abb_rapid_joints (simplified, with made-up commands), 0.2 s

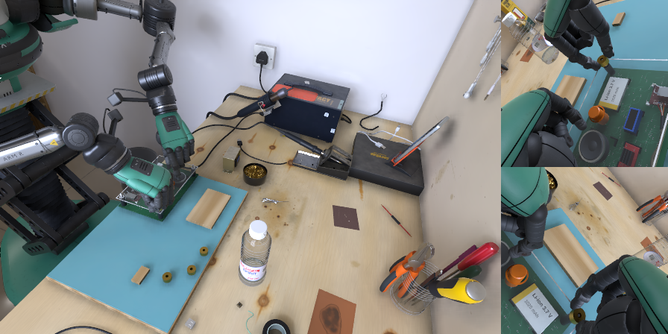R joints 56 28 -51 92 38 -69 22, 591 -62 64, 0 -1 -100, 91 42 0, 0, tips 6 35 125, 24 56 126, 7 45 70, -10 41 62, -22 40 56. L joints 84 43 -91 103 56 -49 35, 541 60 61, 0 0 -100, -82 57 0, 32, tips 15 -15 125, 15 -80 125, 6 -43 74, -10 -40 66, -22 -39 60. Torso joints 217. Base. Camera 926 -399 558, -27 72 -64, 91 41 7
T_ROB_R: MoveAbsJ [55.6,27.7,-51.2,92.0,37.9,-68.8,22.3], v10, fine, tool0;
T_ROB_R: g_MoveTo 0.0;
T_ROB_R: Set_thumb [6.3,35.5,124.9];
T_ROB_R: Set_index [24.0,56.0,126.0];
T_ROB_R: Set_middle [6.7,44.6,69.9];
T_ROB_R: Set_ring [-9.9,41.4,61.9];
T_ROB_R: Set_little [-21.7,40.3,56.4];
T_ROB_L: MoveAbsJ [83.5,43.1,-90.7,102.5,56.2,-49.1,34.5], v10, fine, tool0;
T_ROB_L: g_MoveTo 31.8;
T_ROB_L: Set_thumb [15.0,-14.7,124.7];
T_ROB_L: Set_index [15.0,-79.7,125.1];
T_ROB_L: Set_middle [6.1,-43.4,74.1];
T_ROB_L: Set_ring [-9.8,-40.0,65.8];
T_ROB_L: Set_little [-21.5,-38.9,59.5];
Set_torso [217.4];
Set_base [0.0,0.0,0.0];

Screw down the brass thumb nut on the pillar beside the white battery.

T_ROB_R: MoveAbsJ [55.7,27.6,-51.2,91.7,37.9,-68.8,22.2], v10, fine, tool0;
T_ROB_R: Set_thumb [16.3,43.5,121.9];
T_ROB_R: Set_index [19.0,48.0,122.0];
T_ROB_R: Set_middle [6.7,44.6,69.1];
T_ROB_R: Set_ring [-10.0,41.3,61.9];
T_ROB_R: Set_little [-20.9,40.4,55.7];
T_ROB_L: MoveAbsJ [82.6,43.3,-91.1,102.4,54.8,-48.1,35.2], v30, fine, tool0;
T_ROB_L: g_MoveTo 31.3;
T_ROB_L: Set_thumb [16.2,-15.4,125.1];
T_ROB_L: Set_index [15.3,-79.2,125.6];
T_ROB_L: Set_middle [6.1,-43.4,74.2];
T_ROB_L: Set_ring [-9.9,-40.0,65.9];
T_ROB_L: Set_little [-21.3,-39.0,59.5];
